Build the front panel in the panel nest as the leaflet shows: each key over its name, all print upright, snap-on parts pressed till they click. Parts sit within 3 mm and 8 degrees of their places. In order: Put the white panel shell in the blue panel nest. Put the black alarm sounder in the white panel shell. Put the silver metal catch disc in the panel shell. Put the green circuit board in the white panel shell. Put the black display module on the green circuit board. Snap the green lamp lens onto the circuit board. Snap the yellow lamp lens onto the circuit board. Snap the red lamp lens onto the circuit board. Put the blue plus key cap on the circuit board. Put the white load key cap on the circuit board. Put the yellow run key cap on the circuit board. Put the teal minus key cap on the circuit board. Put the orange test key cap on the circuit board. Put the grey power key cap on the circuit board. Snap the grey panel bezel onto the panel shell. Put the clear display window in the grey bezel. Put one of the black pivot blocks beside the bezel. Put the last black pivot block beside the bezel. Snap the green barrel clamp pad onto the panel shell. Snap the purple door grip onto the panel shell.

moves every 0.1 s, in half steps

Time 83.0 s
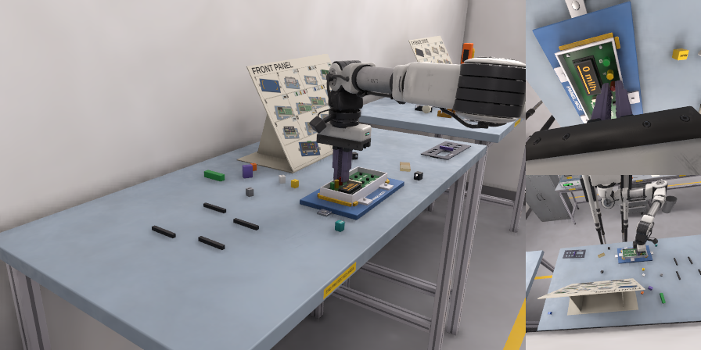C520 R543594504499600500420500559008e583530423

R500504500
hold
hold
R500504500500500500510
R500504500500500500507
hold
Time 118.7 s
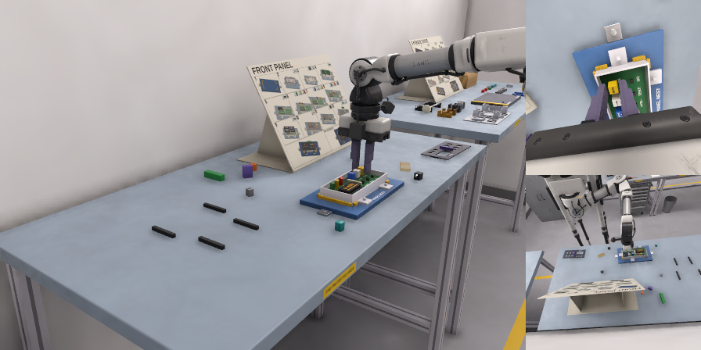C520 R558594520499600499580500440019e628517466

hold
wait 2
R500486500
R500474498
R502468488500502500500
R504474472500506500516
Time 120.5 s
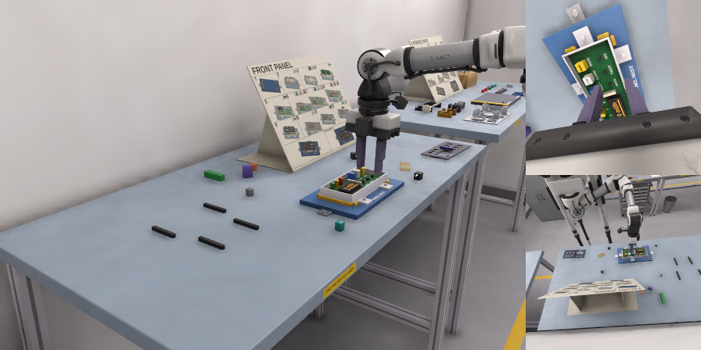C520 R559588506500600500573500432035e638516461

B499506500
B497513500
B496520500
B495527500
B494532500
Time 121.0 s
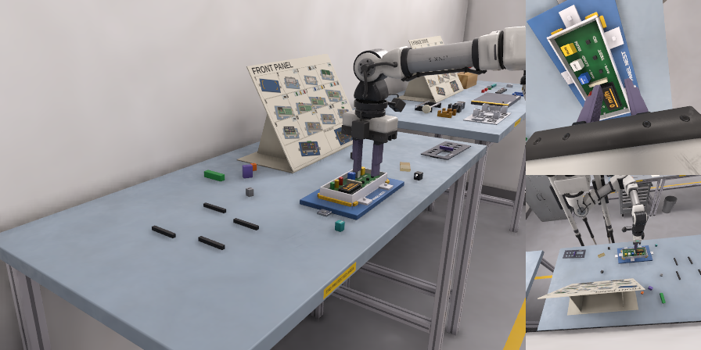C520 R555588497500600500573500432035e634516455

B493537500
R500500500 B493540500
B492542500
B492543500
B492543499
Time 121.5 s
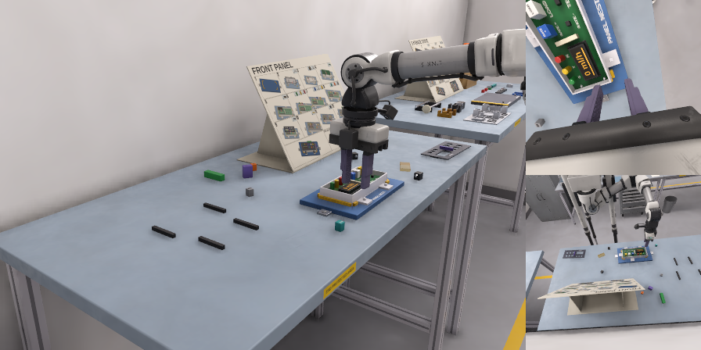C520 R546588478500600500573500432035e625516436

B492542499
B493539500
B494535500
B495530500
B495524500
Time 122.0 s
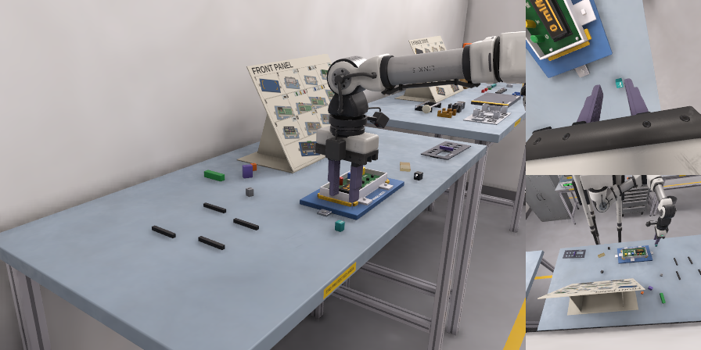C520 R537588462500600500573500431035e617516419

B496517500
B498510500
hold
hold
hold
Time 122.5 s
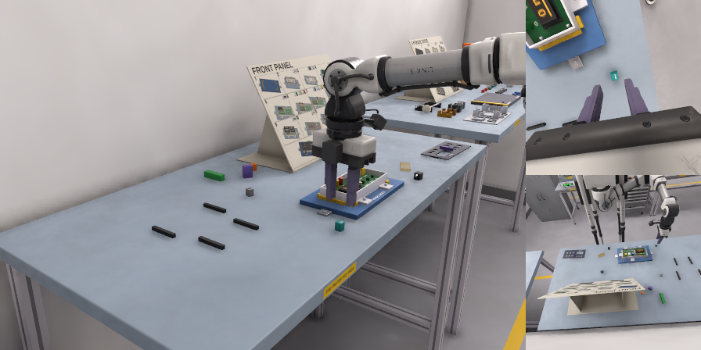C520 R536588459500600500573500431035e614516414

hold
hold
R500514498500498500500
R499528496500496500500
R499538496
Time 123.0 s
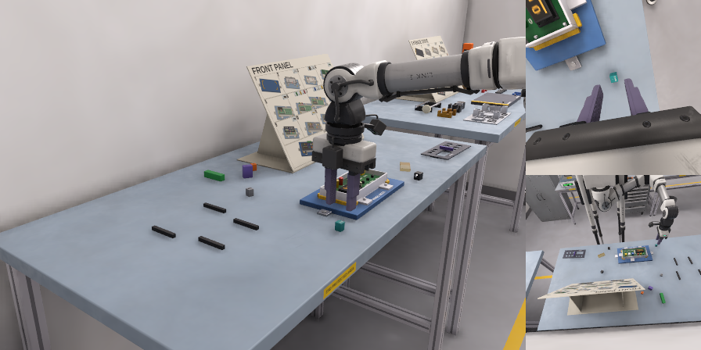C520 R536592458500600500574500433035e614517414

R500538498
R502538500
R500538500
R500530500
R500518500
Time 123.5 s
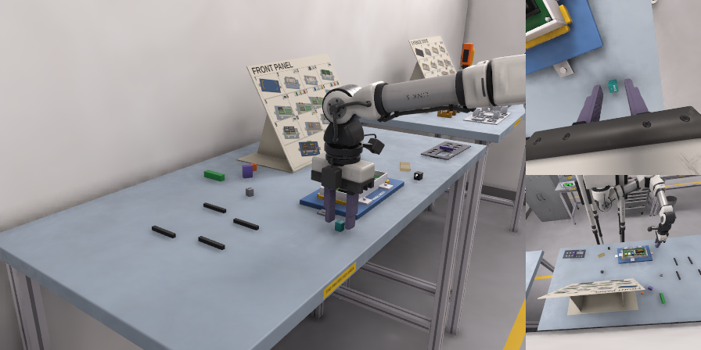C520 R536600458500600500574500433035e613522414

R500508500
hold
hold
R500498500500500500464
hold
hold
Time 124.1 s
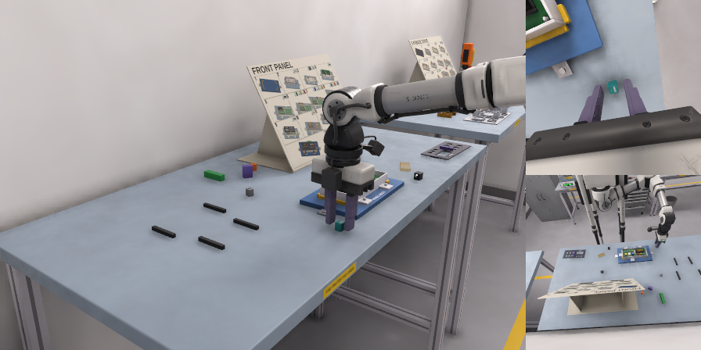C520 R536601458500600500574500433026e613522413

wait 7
R500500502
hold
hold
hold
R500480500
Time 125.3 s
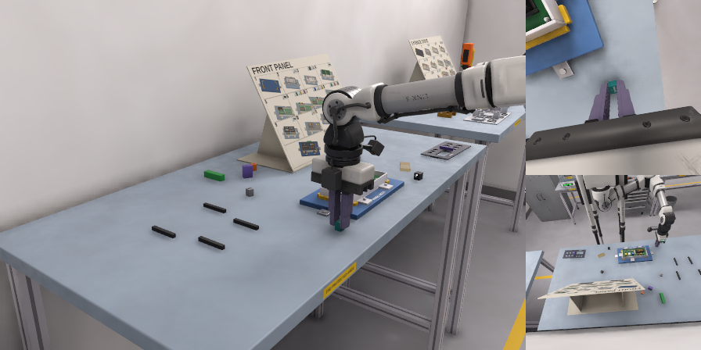C520 R536601458500600500574500433012e613522414

R500458500500502500500
R503442504500512500500
R506442513500526500500
R513450528500550500500
R517462541500574500500
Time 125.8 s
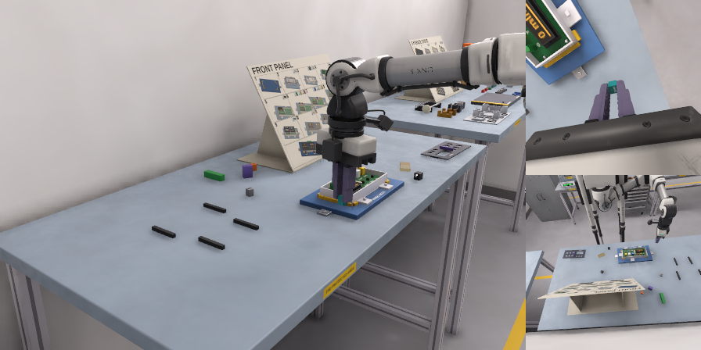C520 R538587462500600500555500416012e614517414

R522478549502592500500
R523492553502600500500
R523500555502604500500
R523500555500606500500
R523500555500604500500
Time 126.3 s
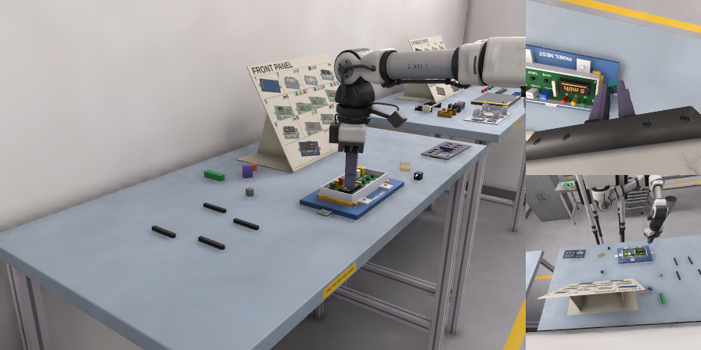C520 R544586476500600500469500405012e611519415

R523500555500604500500
R525500556500604500500
R525500556502604500500e473526509
R523500555502604500500e470526510
R523500555500604500500e468522514
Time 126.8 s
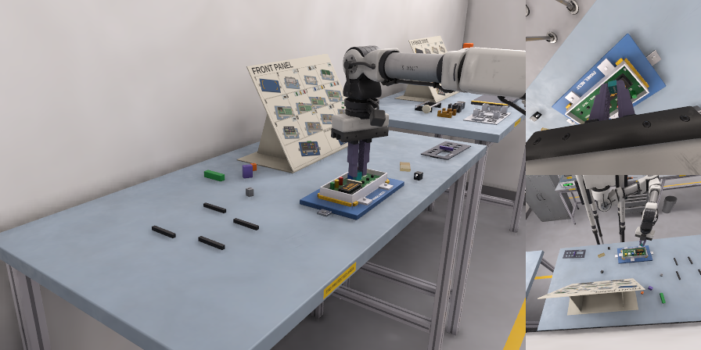C520 R550586490500600500406500467012e605525417

R523500557500604500500
R523500555500604500500
R522502551500598500500
R520504547500588500500
R516508534500566500500
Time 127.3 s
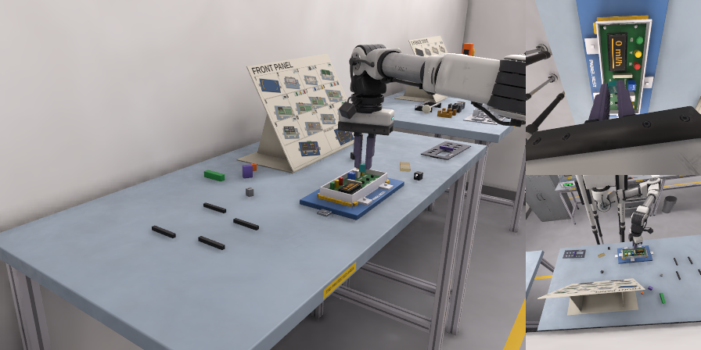C520 R555586504500600499413501549012e596529422

R509510523500542500500
R505508511502520500500
hold
hold
hold
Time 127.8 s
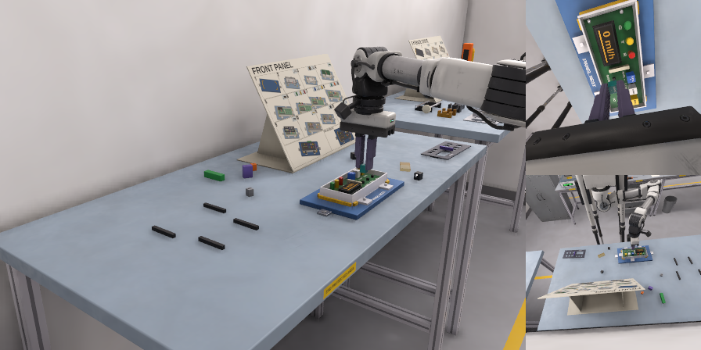C520 R556588506500600500420500560012e594531423

R500514502
R499526504
R501524504
R500516502
R500510500
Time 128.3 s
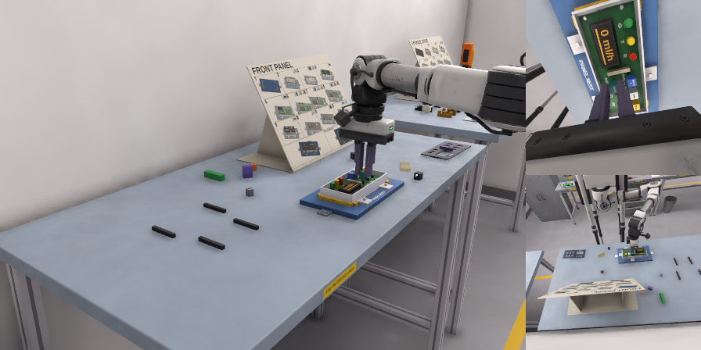C520 R556592506500600499420500560012e593533423

R500510500
R500510500
R500510500
hold
hold
R500502500
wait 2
R500504500
R500508500
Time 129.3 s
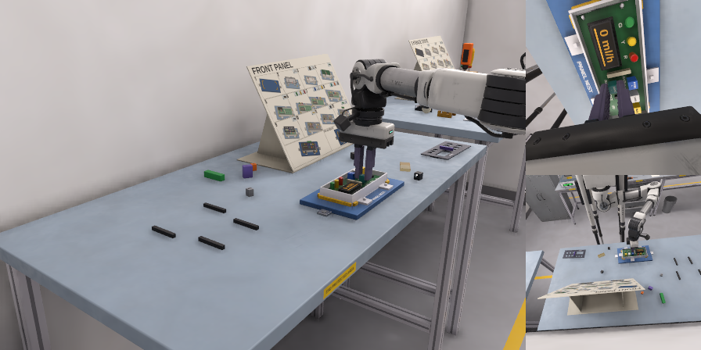C520 R556594506500600499420500560012e593534423

R500510500
hold
R500510500
R500508500
R500506500
R500502500
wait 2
R500502500500500500510
R500502500500500500507
hold
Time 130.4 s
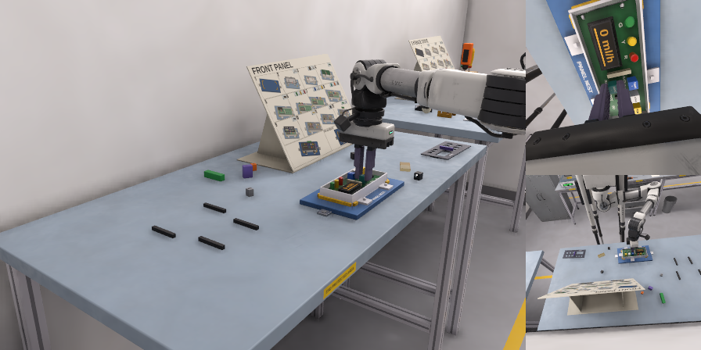C520 R556594506499600499420500560015e593534423

hold
hold
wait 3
R500486500
R498474502
R487470506500504500500
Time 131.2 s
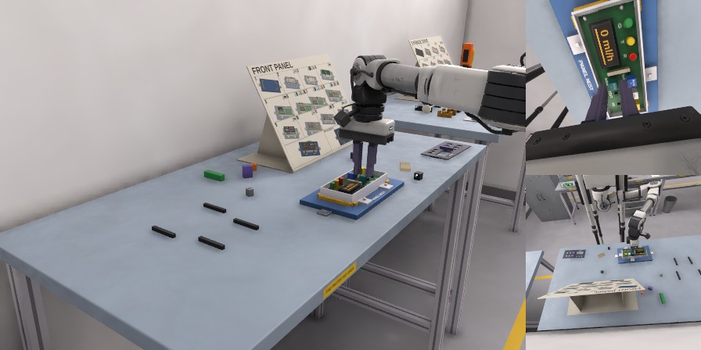C520 R556591506499600499420500560019e593532423

R471476518502508498516
R445486537504514499500
R421496552508520499500
R401502566510524497500
R392502571510526497500
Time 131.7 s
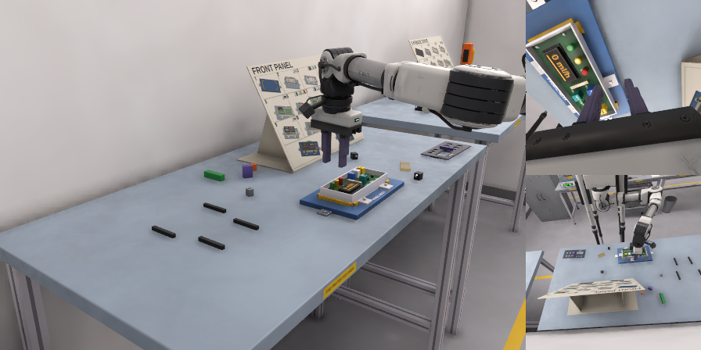C520 R541589516501600504428498570035e583534433

R388502574510528497500
R388502572510528497500
R390502572510528497500
R390502572510528497500
R389504574510526497500
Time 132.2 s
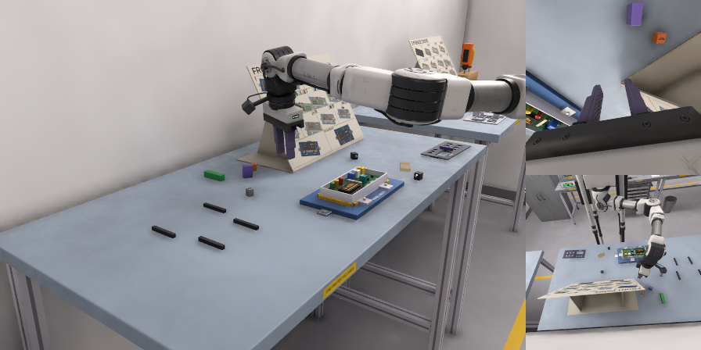C520 R513588535507599512447494585035e567538458

R392506571510526497500
R407512561508522497500
R427518547506518499500
R456522529504510501500
R478522513
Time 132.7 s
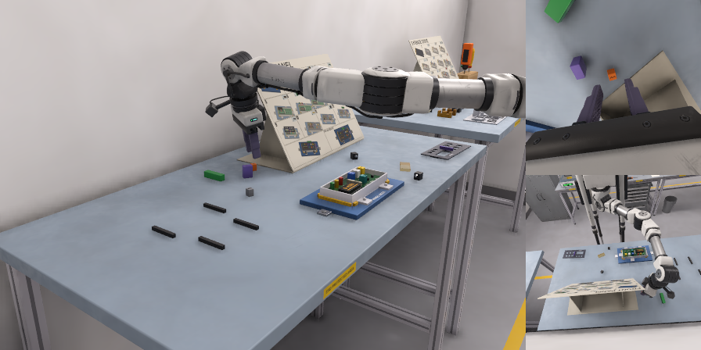C520 R492592549513598517463489592035e560541488

R492516503
hold
hold
hold
R502512500500502500500
R506524503
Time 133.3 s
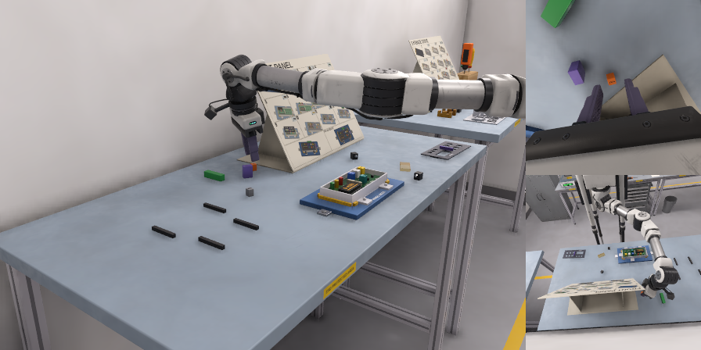C520 R491594549512598517463489592035e560542489

R506530503500500500500
R502524500
R500518498
R500512500
hold
